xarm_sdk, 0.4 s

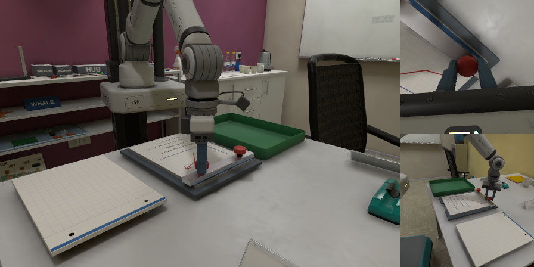R 709 -33 60, 0 1 -100, 88 -47 0, 32. Base. Camera 1188 -293 318, -83 45 -32, 47 88 1
arm.set_servo_cartesian([709.1, -32.6, 59.8, 180.0, -0.4, 61.9])
arm.set_gripper_position(247)
base.move(0.0, 0.0, 0.0)

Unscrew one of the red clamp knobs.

arm.set_servo_cartesian([709.3, -32.6, 60.4, 179.5, -0.2, 105.8])
arm.set_gripper_position(168)
base.move(0.1, 0.0, 0.0)
